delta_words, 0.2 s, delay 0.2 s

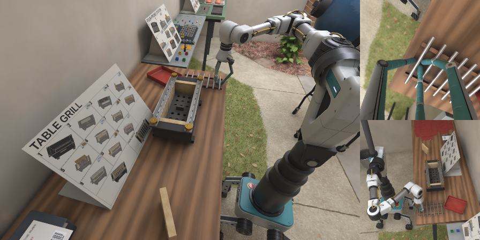R 247 586 924, 0 100 1, -98 0 21, 13, tips 0 -19 199, 9 6 200, -8 5 200. Base. Camera 1462, 2 70 71, 100 -3 0

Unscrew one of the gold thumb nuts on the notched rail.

R up 10 open 20t500493500i512506500m488506500
